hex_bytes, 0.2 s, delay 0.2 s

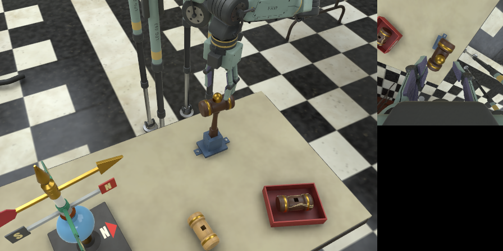R 90 621 640, 0 100 0, -81 0 59, 58. Base. Camera 1657, 1 78 62, 100 -1 0

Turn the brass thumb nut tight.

8008037B48008008006B4800800800
